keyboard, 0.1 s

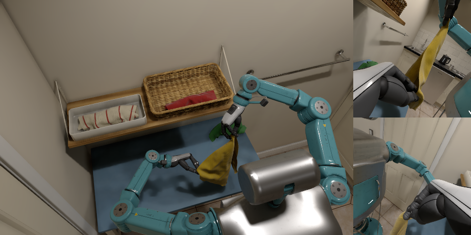R 201 911 604, 18 92 -35, -90 0 -44, 0, tips 9 49 121, 19 34 118, 2 55 129. L 61 1119 552, 73 36 -58, -62 -1 -78, 0, tips 12 -44 124, 22 -47 125, 4 -48 126. Base. Camera 1386, -3 79 61, 100 3 0

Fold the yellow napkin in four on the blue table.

R> d2 f3 w3 e4 L> a3 r2 w2 i1 q2 j1
